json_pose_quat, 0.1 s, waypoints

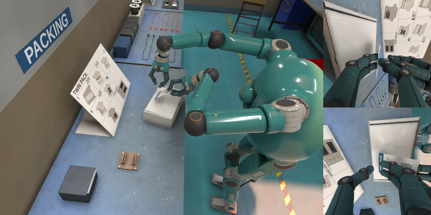R 612 17 181, 7 1 -100, -100 3 -7, 14, tips 0 -16 145, 12 15 147, -12 15 147. L 534 39 172, 77 -2 -63, 63 -3 77, 0, tips 0 9 145, 12 -4 146, -12 -5 146. Base. Camera 355 892 901, 18 -69 -70, -95 -30 5
{"right": {"position": [0.612, 0.017, 0.181], "rotation": [0.031, -0.695, 0.718, -0.020], "gripper": 0.014, "thumb": [0.000, -0.016, 0.145], "index": [0.012, 0.015, 0.147], "middle": [-0.012, 0.015, 0.147]}, "left": {"position": [0.534, 0.039, 0.172], "rotation": [0.305, 0.651, 0.627, 0.301], "gripper": 0.000, "thumb": [0.000, 0.009, 0.145], "index": [0.012, -0.004, 0.146], "middle": [-0.012, -0.005, 0.146]}, "base": [0.000, 0.000, 0.000]}

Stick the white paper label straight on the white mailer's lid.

{"right": {"position": [0.612, 0.018, 0.182], "rotation": [0.033, -0.695, 0.718, -0.021]}, "left": {"position": [0.532, 0.030, 0.157], "rotation": [0.298, 0.634, 0.645, 0.304], "gripper": 0.001, "thumb": [0.000, 0.002, 0.142], "index": [0.012, 0.001, 0.143], "middle": [-0.012, -0.001, 0.144]}, "base": [0.001, 0.000, 0.000]}
